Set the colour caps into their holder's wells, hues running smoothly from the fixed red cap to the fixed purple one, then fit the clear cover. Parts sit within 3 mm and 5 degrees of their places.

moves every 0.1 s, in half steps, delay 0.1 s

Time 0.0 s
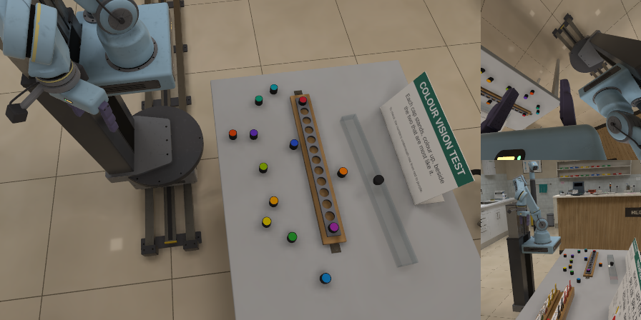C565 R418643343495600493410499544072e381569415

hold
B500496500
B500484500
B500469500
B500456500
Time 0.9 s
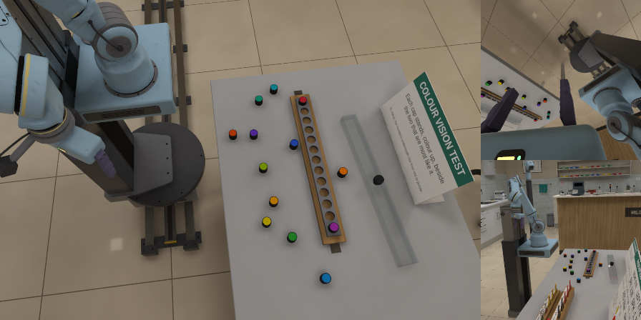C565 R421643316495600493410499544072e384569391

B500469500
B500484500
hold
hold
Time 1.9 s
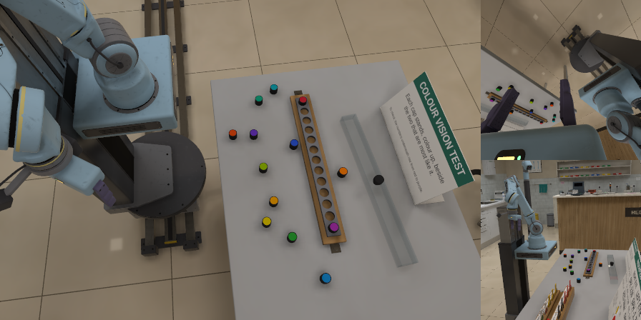C565 R423643305495600493410499544072e385569377

R510494505496500501500
R515490507496500501500e505496509
R520490507494500502500e505496509
R525488510493500503500e509494514
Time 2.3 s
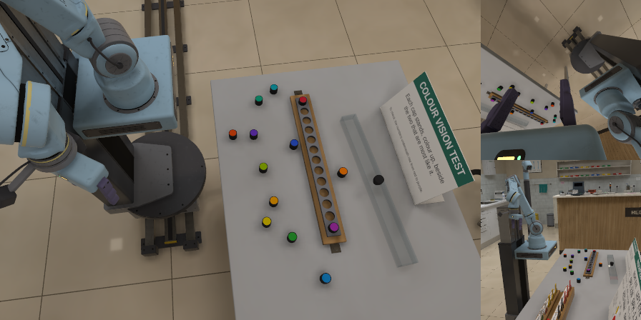C565 R425641306494599490410499544072e387568378

R531486514491500504500e515492518
R536484516491500504500e518490519
R541484518488500502500e520488520
R545484523488500502500e524488523
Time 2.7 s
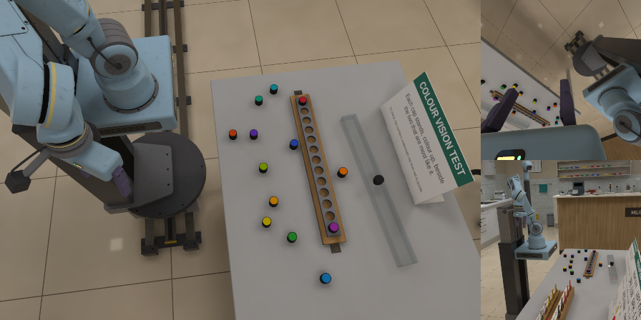C565 R431638309492598484410500544072e390567382

R549486526487498505500e526488524
R553488527487498505500e530490523
R557490532487498505500
R558494534485498506500
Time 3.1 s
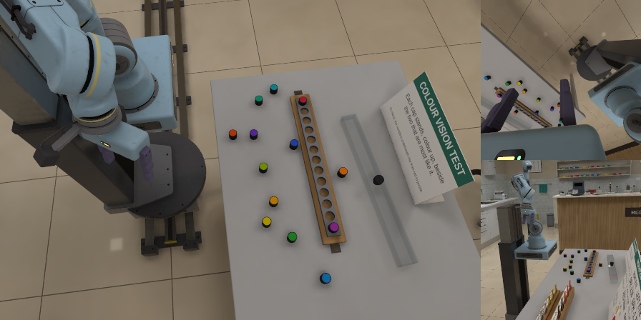C565 R441636314490596475410502543072e396564387

R559498535484498504500
R560504539486498503500e538492526
R561508543487496505500e545492528
R562514545487496505500e546494525
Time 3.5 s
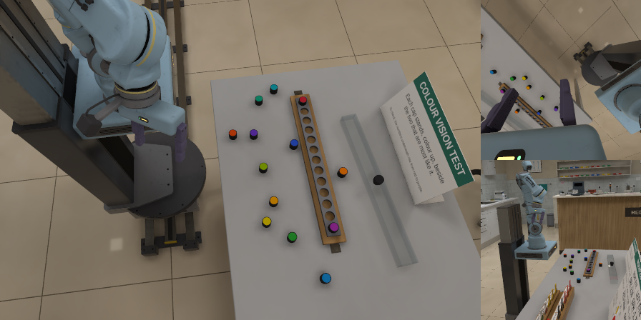C565 R455635323487592463409504542072e404562393

R561520547487496505500e545494523
R557524549489494504500e545496521
R555530550491494504500e544498520
R551534549493494503500e545500517
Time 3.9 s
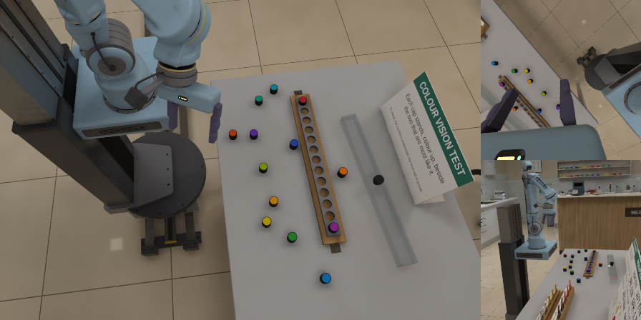C565 R469639334485587454407504538072e414561398

R547538551493494503500
R543540550493494503500
R538542550494492502500
R534544551496492501500e541506508
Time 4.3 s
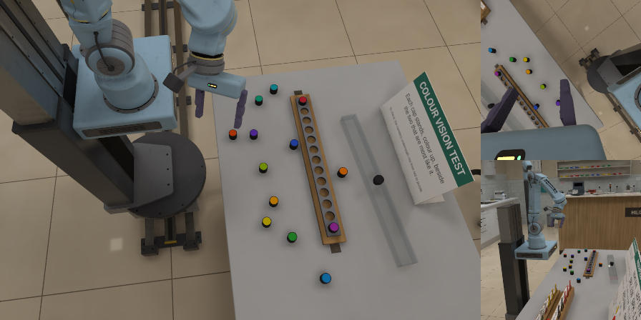C565 R479647345485584448406504533072e424561402

R529546549499494503500e539506502
R524548546501494502500e539506502
R522546545501494502500e536508504
R516540543501494502500e533508502
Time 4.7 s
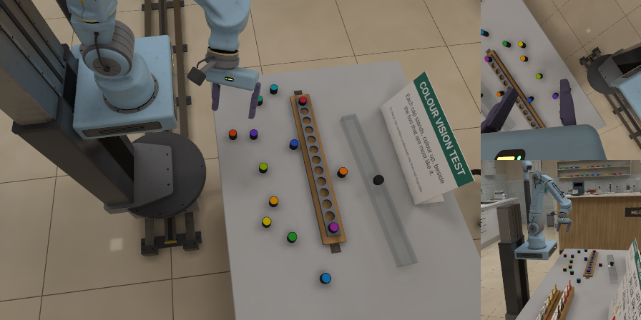C565 R486658355486583446404503528072e433562403

R513540540e530506501
R510536537503496501500e527506498
R506534532503496501500e523506498
R504528528503496501500e519506499
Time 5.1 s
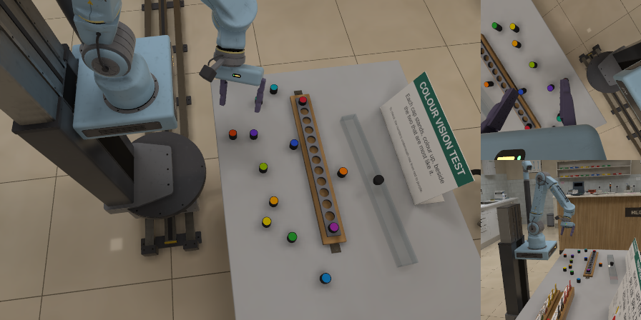C565 R488666364487583446403501525072e440564403

R504524526503496501500e517504500
R502520521e515502499
R499516515502500499500
R501512513
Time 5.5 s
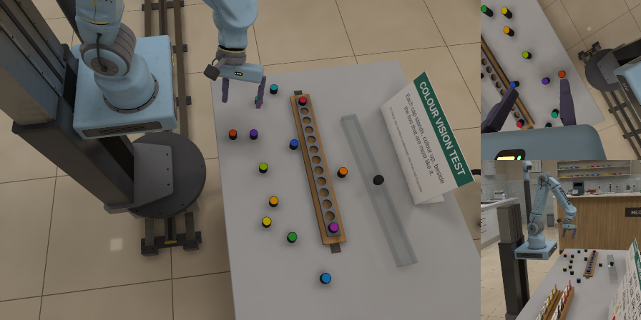C565 R489672370488584446403500522072e444565403

R501508508502498499500
hold
hold
hold
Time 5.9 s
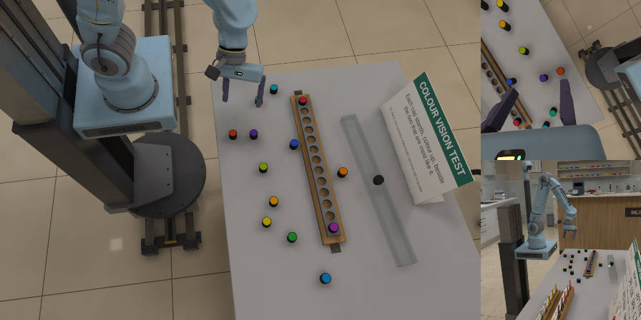C565 R489674372489584447402500522072e446566403

R503512514500500500461
R505530524
R503554514
R500568496
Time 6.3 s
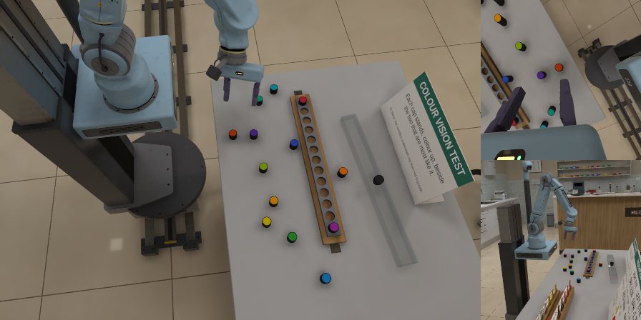C565 R490678375489584447402500522053e449567404

R499562485
R497544486
R496524491
R498512494
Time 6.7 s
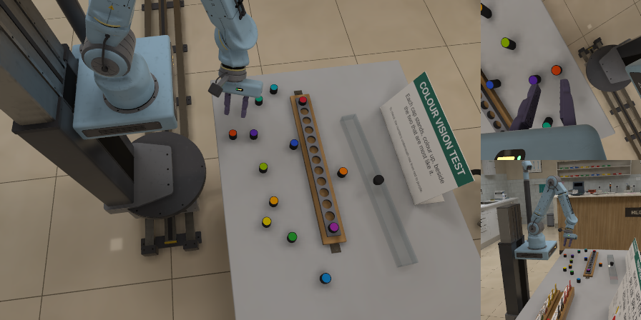C565 R489690372488584447402500522033e461572403

R499504498
hold
R500500500
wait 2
R499516496
